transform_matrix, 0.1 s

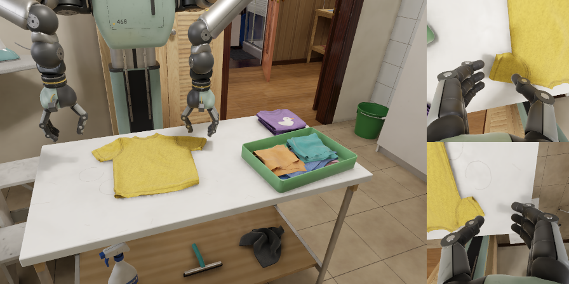R 462 -281 919, 0 0 -100, -3 -100 0, 49, tips 0 -35 145, 23 32 147, 0 32 147, -23 32 147. L 487 132 874, 0 -1 -100, -37 -93 0, 49, tips 0 34 145, 23 -32 147, 0 -32 147, -23 -32 147. Base. Camera 1362 -164 1374, -80 32 -51, 35 94 3
right matrix: 1.000 -0.025 0.003 0.462 -0.025 -1.000 0.001 -0.281 0.003 -0.001 -1.000 0.919; gripper: 0.049; thumb: 0.000 -0.035 0.145; index: 0.023 0.032 0.147; middle: 0.000 0.032 0.147; ring: -0.023 0.032 0.147
left matrix: 0.929 -0.369 0.005 0.487 -0.369 -0.929 -0.006 0.132 0.007 0.003 -1.000 0.874; gripper: 0.049; thumb: 0.000 0.034 0.145; index: 0.023 -0.032 0.147; middle: 0.000 -0.032 0.147; ring: -0.023 -0.032 0.147
base: 0.000 0.000 0.000

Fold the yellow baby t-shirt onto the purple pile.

right matrix: 1.000 0.000 -0.004 0.458 0.000 -1.000 0.005 -0.282 -0.004 -0.005 -1.000 0.919
left matrix: 0.912 -0.409 0.004 0.483 -0.409 -0.912 -0.005 0.134 0.006 0.003 -1.000 0.871; index: 0.023 -0.033 0.147; middle: 0.000 -0.033 0.147; ring: -0.023 -0.033 0.147
